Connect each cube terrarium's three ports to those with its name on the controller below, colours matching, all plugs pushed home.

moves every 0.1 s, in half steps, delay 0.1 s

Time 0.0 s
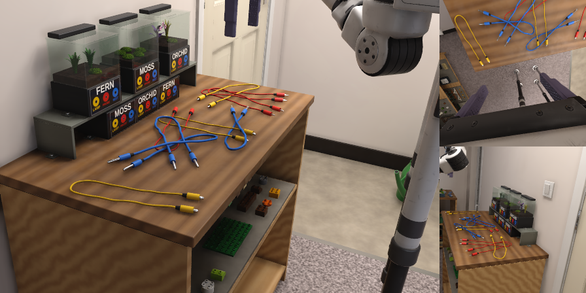C526 R518554484500600500541500591110e554524561

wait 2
R501502496498502498500
R504506487493508495500
R508510478486514492500e505502503
R511512472482520489500e511500506
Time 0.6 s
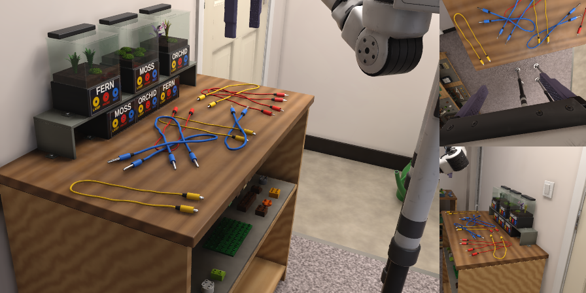C526 R519554482502600497544502590110e554524561

R516512463477526484500e514502510
R516510454472532479500e512504508
R517508446467540473500e514506510
R518502440464548470500e516508511
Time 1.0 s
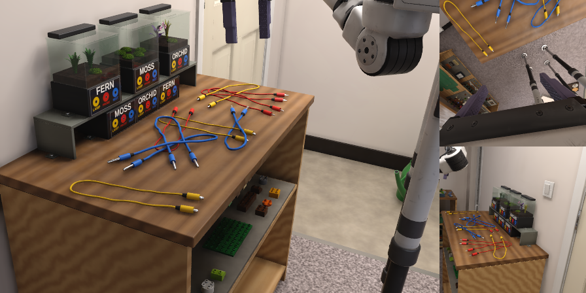C526 R522557474512597479561509579110e556524562

R517494434461554462500e519508513
R510486431458562455500e521510513
R498476429456570447500e523510514
R486464431454576437500e525512516
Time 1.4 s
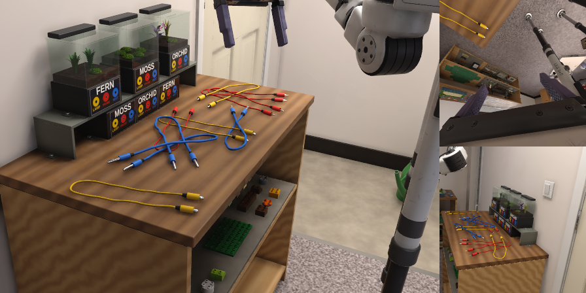C526 R525555461523582448589504546110e560525564

R469454438453580429500e525512516
R449446450451586419500e529512515
R425444466450590411500e531514517
R400446487448594403500e533514516
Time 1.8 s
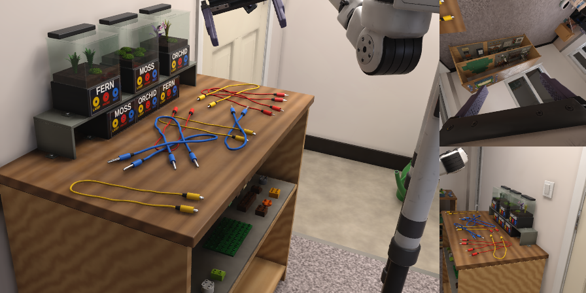C526 R518546449517549415592462497110e565527567

R378456513445594396500e533514516
R361472543442596390500
R351494575437596385500
R350522606433598384500
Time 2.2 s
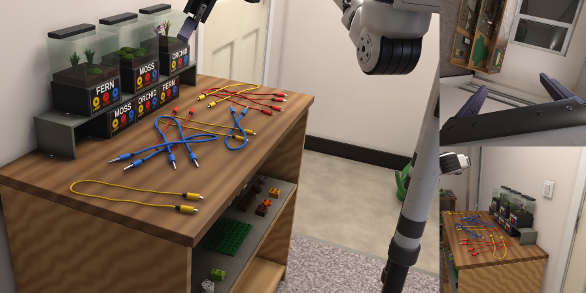C526 R493538453479515403531407478110e571529570

R355554635429598385500
R374588660427600385500
R401618678426600389500
R437644686426602393500e540510509
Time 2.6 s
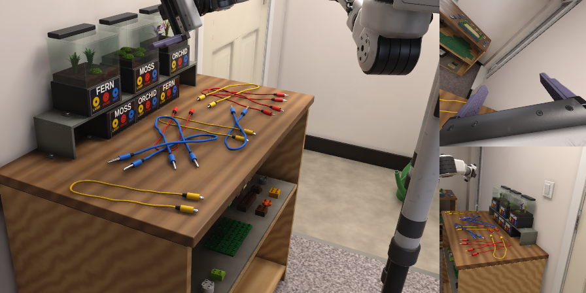C526 R466550480430513430454417531110e578532573

R474662687427604399500e538510508
R511666677433604408500e533506504
R538656660441602419500e527504503
R557630640453598431500e518500501
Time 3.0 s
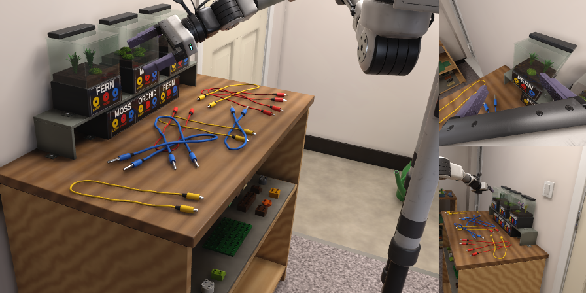C526 R461582515415545474463481591110e586535575

R566602622464592443500e512494498
R567576604474584454500e506490497
R567554592482578465500e501488496
R565536580487574470500e497490496
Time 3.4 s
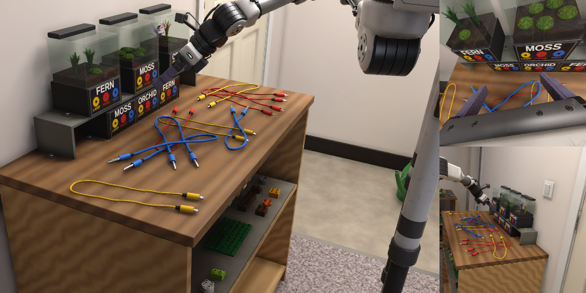C526 R473601539432573508521509597110e589534575

R565526570492568475500
R561518558494562479500
R558512551499556484500
R552506542500548486500
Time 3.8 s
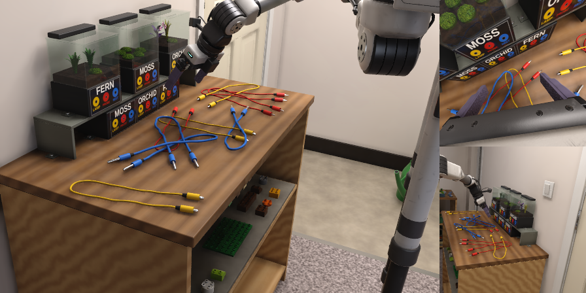C526 R485606552454584530563507577110e589533575

R547504534500540490500e502498500
R539502526501532492500e500502500
R532502519503524493500e498502500
R521500513503518493500
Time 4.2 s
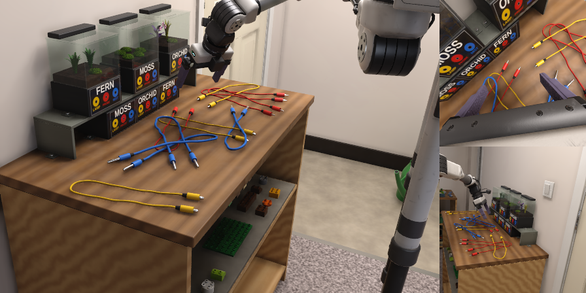C526 R494607559469586540582502558110e590532574

R513500506
R505500503
hold
hold
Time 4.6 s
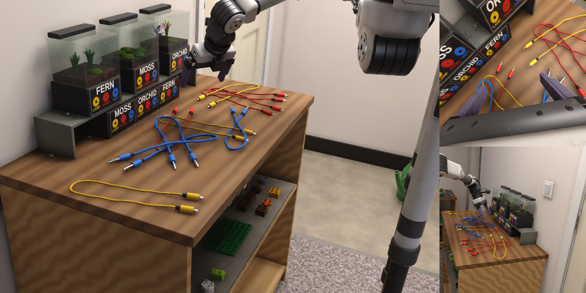C526 R497607560474587543585500553110e589531574

R498502500500502500460
R487506504500504500460
R471512511500510500460
R454520518500528502460
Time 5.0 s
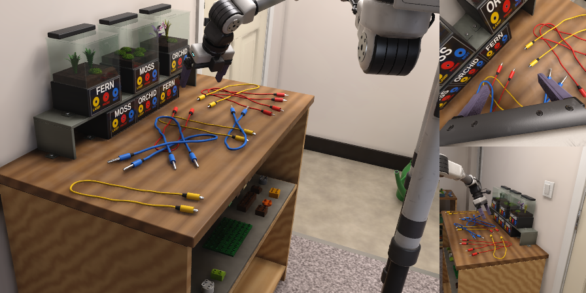C526 R495608561475587543586500551095e588532574

R445526524502546502460
R440532527504558501460e392528487
R444538526504562501465e391530479
R453542520504556501500
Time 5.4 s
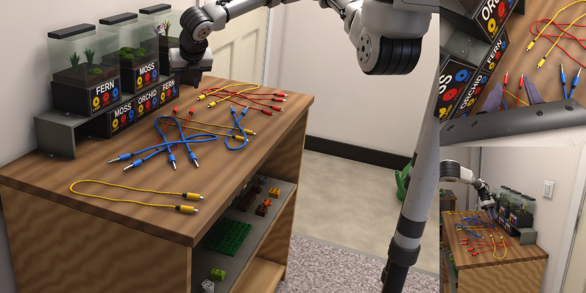C526 R484614566489586550598500521037e572537573

R466544514502544502500
R481540507502526502500
R490532504
R496518501500502500500
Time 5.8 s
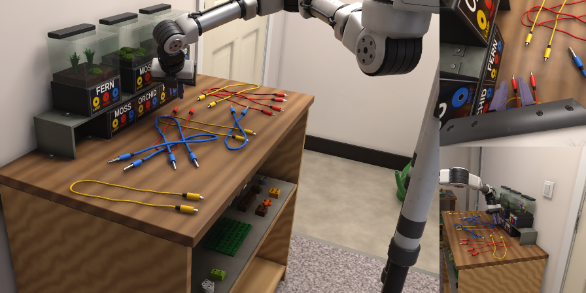C526 R478622568503585553600500494024e557545569

hold
R500500500500500500500
hold
hold
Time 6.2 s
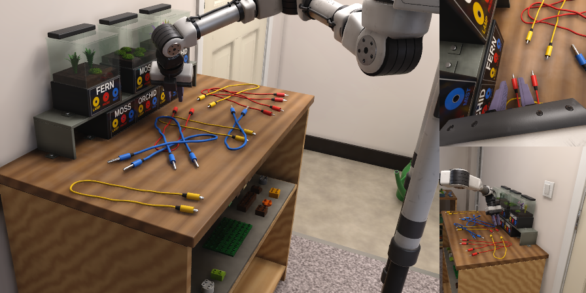C526 R478623568503585552600500494024e556546569

R502516500496500501500
R502530500494502501500
R502540500494502501500e498520502
R500536498
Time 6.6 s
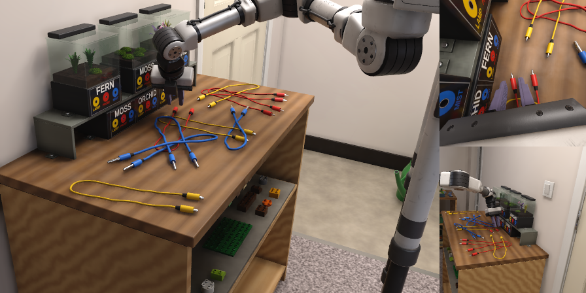C526 R478627568503586550600500493024e556548570

R500528498
R502518500500500500476
R500508500
R500504500
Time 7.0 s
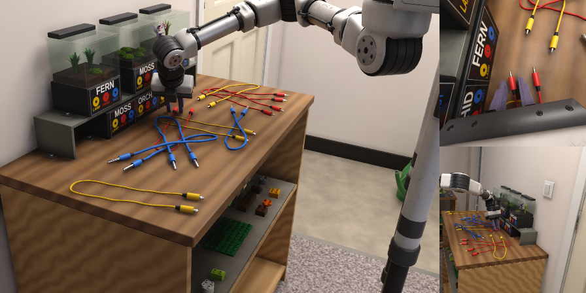C526 R478632568503587550600500493024e555551570

hold
hold
hold
R500496500
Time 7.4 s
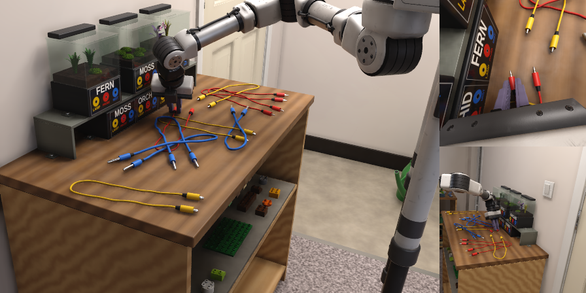C526 R478633568503587550600501493011e555552570

R500480498
R499462494500498500500
R494448477500484498500e506462497
R488444455500468498500
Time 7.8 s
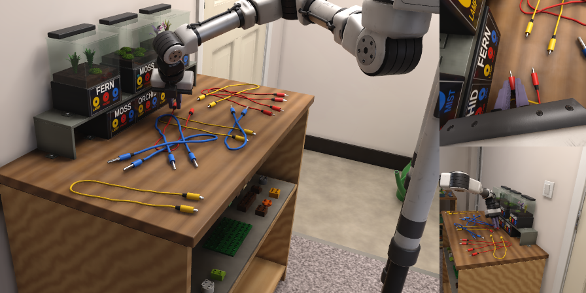C526 R478628567502587550600501494011e556550570

R481454436500450500500
R477472429500440500500
R477486427500432500500e510482500
R477492425500432500500e510482500
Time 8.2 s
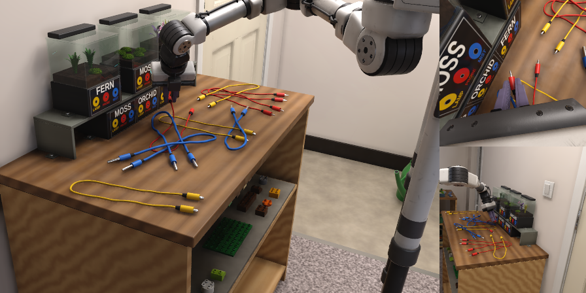C526 R474620555485587548596500529011e558543569

R476496423500430500500e511488502
R476498421498430500500e506496501
R476504421498432500500e507498503
R476508423500436500500
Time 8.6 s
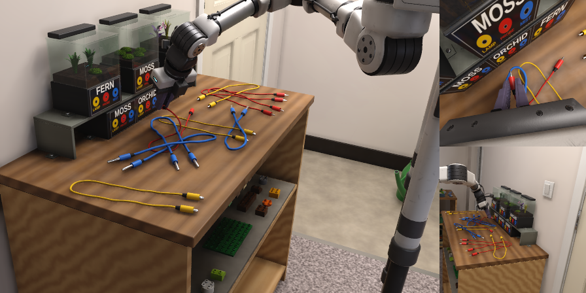C526 R470619539465587535571500571011e559541570

R475516429500446500500
R475522439500460500500
R479526459498476500500
R484526480
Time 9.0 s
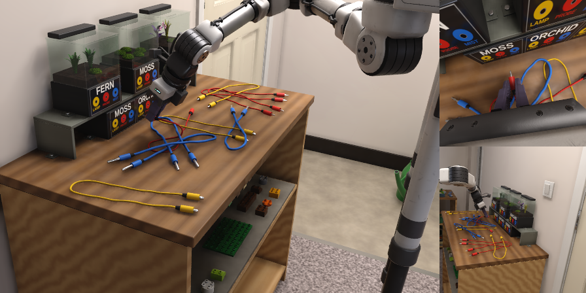C526 R465622525455586522543500590011e557543569

R487518496500498500500e487508496
R488508502e489496494
R490500504e495494497
hold
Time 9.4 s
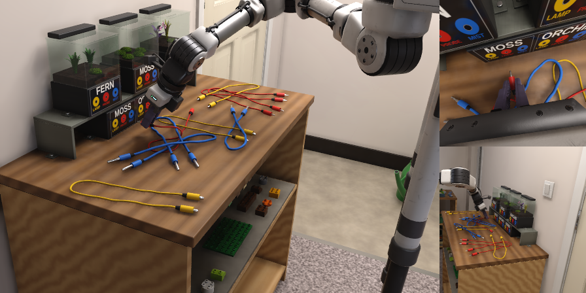C526 R463625524454586520541500591011e554545568

hold
hold
R485498507
R472498513
R464500516
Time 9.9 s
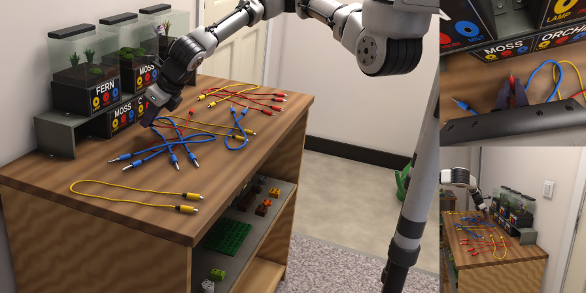C526 R462625525454586521541500591011e554545568

R466500514
R472500513
R479500510
R483500507
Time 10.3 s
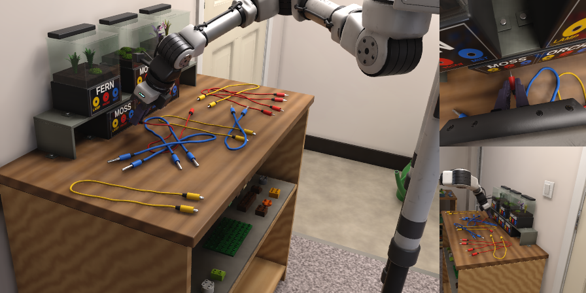C526 R455625528454587521541500591011e551547567

R485500507e491498495
R485500507e491498495
R483498509e493496495
R478498512
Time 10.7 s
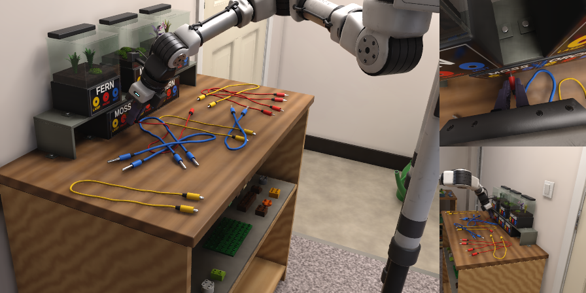C526 R452625529455587520541500591011e549547566

R476500512
R477500510
R481500509
hold
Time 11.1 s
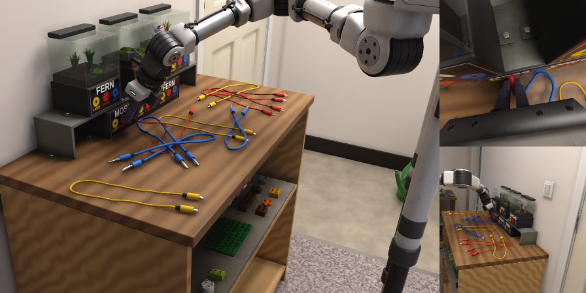C526 R450625530456587520541500591011e548547565

hold
R494498503
R500498500
hold
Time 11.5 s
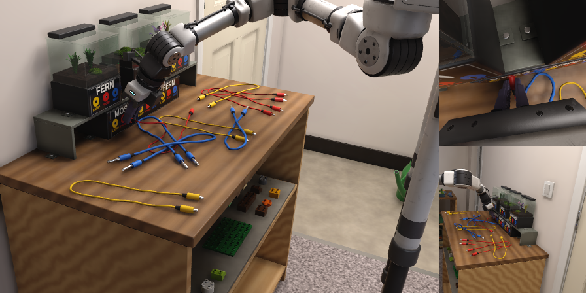C526 R450625530455587520541500591011e548547565

R500498500
hold
hold
R500498500500500500513
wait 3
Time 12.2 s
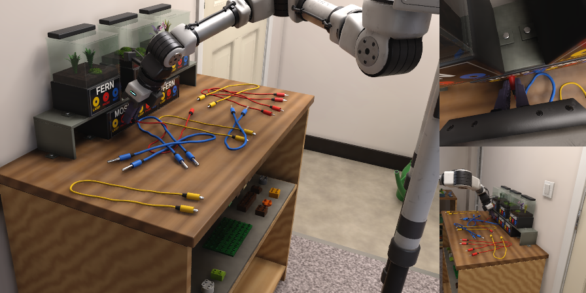C526 R450625530455587520541500591011e549547565

R502500500
hold
R506494497
R511480492
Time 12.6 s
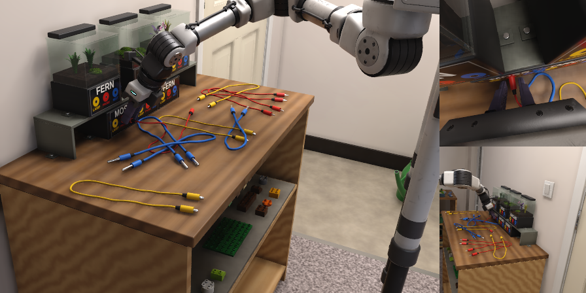C526 R450625530454587520541500591024e549547565

R516466475500492500500
R518462450500480500500e508472499
R514470429500464500500e506476499
R508482419500448498500e504484499
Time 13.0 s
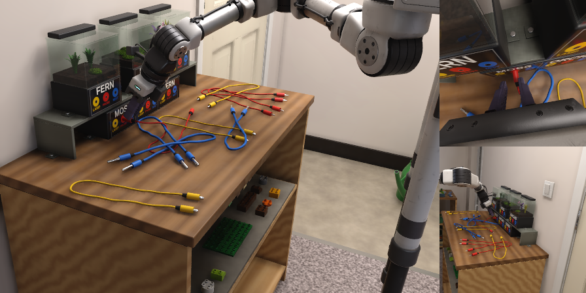C526 R453619525453587518535500594024e550544566

R504494420500436498500e505500503
R502498420500430498500e500506502
R502502420498432498500e496512501
R503506422498432498500e487518496
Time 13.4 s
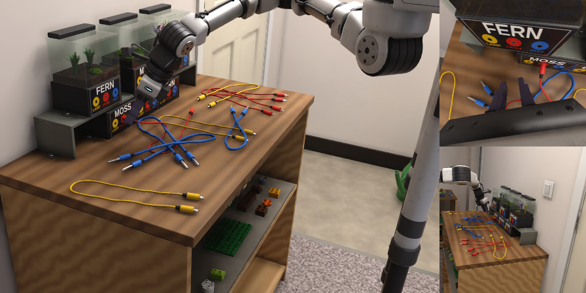C526 R455617509451587498496500600024e551542566

R502514429500440500500e483522495
R501520439500450500500e481522493
R502526453500466500500e481526493
R501528473500482500500e487522496
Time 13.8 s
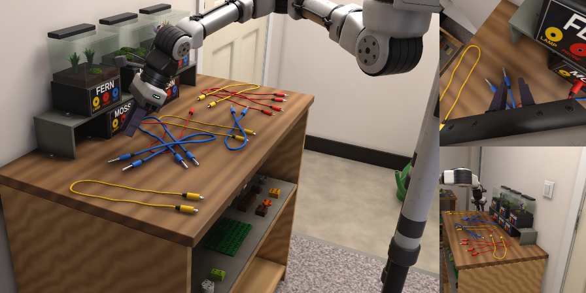C526 R455619495456587478456500590024e547546564

R500522488
hold
hold
R500500502
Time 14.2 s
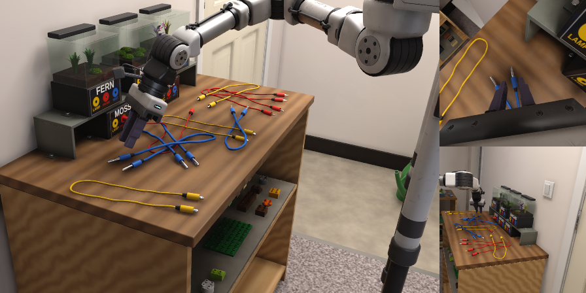C526 R455623491458587475449500586024e545549564

hold
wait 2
R498514498501500496500
R494528499505500491500
R494538499505500491500
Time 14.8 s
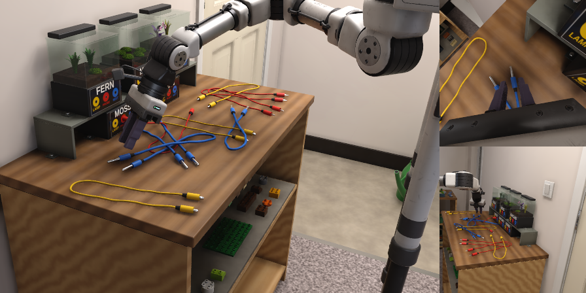C526 R455625491459588475449500586024e545550563

R498534498
R500526500
R500518500
R500510500
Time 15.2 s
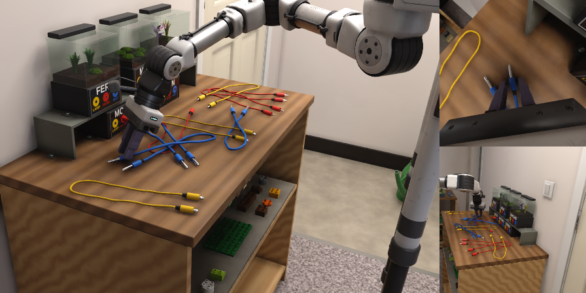C526 R455631491462589477449500586024e542553562

hold
hold
R500498500500500500476
hold
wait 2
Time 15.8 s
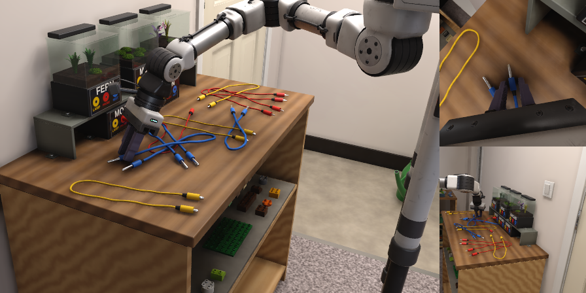C526 R455632491462589477449500586024e542554562

hold
hold
R500498500
R500482500e502482500
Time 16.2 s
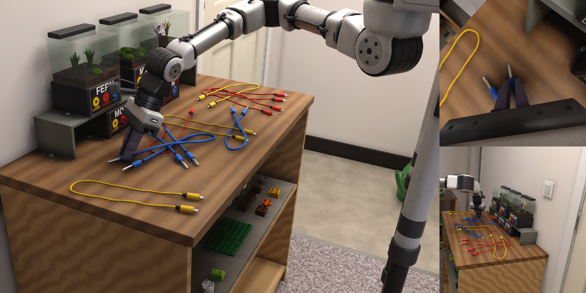C526 R455632491462589477449500586011e542554562

R500460502
R504430511500502500500
R510410523500508500500e530448511
R517398540500516500500e543438515
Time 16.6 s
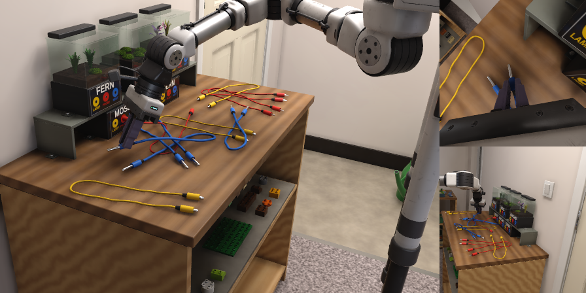C526 R455622492461589477450500586011e543549562

R521398551500522500500e554438517
R525404559500528502500e560438516
R526410565500532502500e564444515
R528414568498534502500e562474519
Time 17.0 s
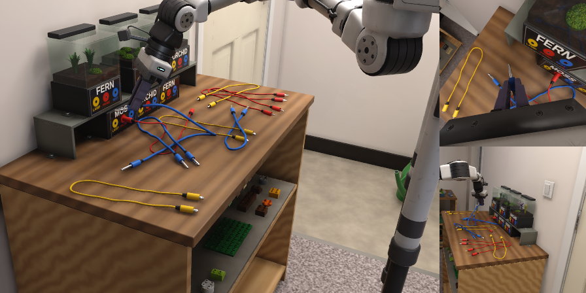C526 R459602503457589484465500594011e553537566

R531420574498536502500e567484521
R535432581500536502500e567498523
R538448589500534502500e567506523
R541486594500534502500
